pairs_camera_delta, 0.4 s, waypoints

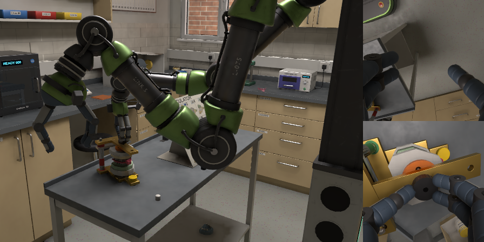R -226 64 1240, 7 99 14, 48 9 -87, 20, tips 0 -18 144, 12 19 146, -12 18 145. L -247 47 712, -2 96 29, -84 14 -52, 60, tips 0 39 145, 12 -38 146, -12 -38 147. Base. Camera 590, 2 -96 -29

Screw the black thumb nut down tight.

R: position x=+5 y=+8 z=+3 rotation rx=-0.6 ry=+37.6 rz=+11.4 grip=-15 thumb thumb_x=+0 thumb_y=+27 thumb_z=-14 index index_x=+0 index_y=-25 index_z=-9 middle middle_x=+0 middle_y=-22 middle_z=-9 | L: position x=+0 y=+0 z=+0 rotation rx=-0.1 ry=+0.0 rz=+0.0 grip=+1 thumb thumb_x=+0 thumb_y=+0 thumb_z=+0 index index_x=+0 index_y=+0 index_z=+0 middle middle_x=+0 middle_y=+0 middle_z=+0 | base forward=+0 left=+0 turn_left=+0.0
